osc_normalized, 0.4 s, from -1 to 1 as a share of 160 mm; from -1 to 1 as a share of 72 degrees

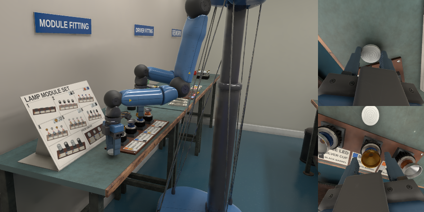R 350 82 901, 0 0 -100, 30 -95 0, 62. L 398 436 830, 0 0 -100, 74 -68 0, 45. Base. Camera 94 1486 1314, 11 -96 -25, -99 -12 4

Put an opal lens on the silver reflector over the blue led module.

[0.226, 0.034, 0.141, 0.000, 0.000, 0.000, -0.32, -0.028, -0.259, 0.442, 0.006, -0.001, -0.051, 0.24, 0.000, 0.000, 0.000]
